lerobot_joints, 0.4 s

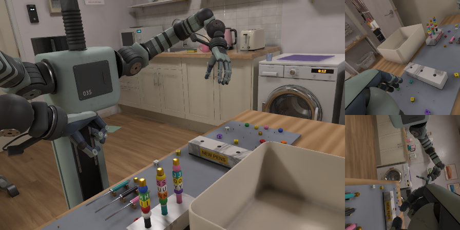R joints 127 39 5 73 -69 -61 -88, 515 -230 166, 31 46 -83, -45 84 30, 6, tips 15 25 90, 16 51 90, 5 37 62, -8 34 55. L joints 147 67 50 105 54 -31 -58, 471 267 217, -15 -31 -94, -90 43 1, 81, tips 13 10 103, 18 -89 104, 3 -89 105, -11 -90 102. Torso joints 642. Base. Camera 1002 -510 410, -66 68 -32, 74 67 -8
{"right_j1.pos": 126.9, "right_j2.pos": 38.6, "right_j3.pos": 4.7, "right_j4.pos": 73.4, "right_j5.pos": -69.2, "right_j6.pos": -60.6, "right_j7.pos": -87.8, "right_grip.pos": 7, "right_thumb_x.pos": 14.8, "right_thumb_y.pos": 25.2, "right_thumb_z.pos": 89.5, "right_index_x.pos": 15.7, "right_index_y.pos": 51.1, "right_index_z.pos": 90.4, "right_middle_x.pos": 5.1, "right_middle_y.pos": 36.6, "right_middle_z.pos": 62.1, "right_ring_x.pos": -8.4, "right_ring_y.pos": 33.7, "right_ring_z.pos": 54.5, "left_j1.pos": 147.4, "left_j2.pos": 66.6, "left_j3.pos": 50.3, "left_j4.pos": 104.9, "left_j5.pos": 54.2, "left_j6.pos": -30.7, "left_j7.pos": -58.2, "left_grip.pos": 100, "left_thumb_x.pos": 12.6, "left_thumb_y.pos": 10.3, "left_thumb_z.pos": 103.3, "left_index_x.pos": 17.7, "left_index_y.pos": -89.0, "left_index_z.pos": 104.3, "left_middle_x.pos": 3.4, "left_middle_y.pos": -89.5, "left_middle_z.pos": 105.3, "left_ring_x.pos": -10.5, "left_ring_y.pos": -90.1, "left_ring_z.pos": 102.1, "t1.pos": 642.3, "forward.pos": 0.0, "left.pos": 0.0, "turn_left.pos": 0.0}

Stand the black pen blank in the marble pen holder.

{"right_j1.pos": 99.0, "right_j2.pos": 40.1, "right_j3.pos": 43.1, "right_j4.pos": 53.1, "right_j5.pos": -58.9, "right_j6.pos": -96.1, "right_j7.pos": -110.3, "right_grip.pos": 10, "right_thumb_x.pos": 14.8, "right_thumb_y.pos": 24.6, "right_thumb_z.pos": 90.3, "right_index_x.pos": 14.8, "right_index_y.pos": 54.4, "right_index_z.pos": 91.8, "right_middle_x.pos": 5.0, "right_middle_y.pos": 36.6, "right_middle_z.pos": 62.8, "right_ring_x.pos": -8.4, "right_ring_y.pos": 33.6, "right_ring_z.pos": 55.8, "left_j1.pos": 147.4, "left_j2.pos": 66.7, "left_j3.pos": 50.3, "left_j4.pos": 105.0, "left_j5.pos": 54.2, "left_j6.pos": -30.6, "left_j7.pos": -58.2, "left_grip.pos": 100, "left_thumb_x.pos": 12.6, "left_thumb_y.pos": 10.3, "left_thumb_z.pos": 103.3, "left_index_x.pos": 17.7, "left_index_y.pos": -89.0, "left_index_z.pos": 104.3, "left_middle_x.pos": 3.4, "left_middle_y.pos": -89.5, "left_middle_z.pos": 105.3, "left_ring_x.pos": -10.5, "left_ring_y.pos": -90.1, "left_ring_z.pos": 102.1, "t1.pos": 643.4, "forward.pos": 0.0, "left.pos": 0.1, "turn_left.pos": 0.0}
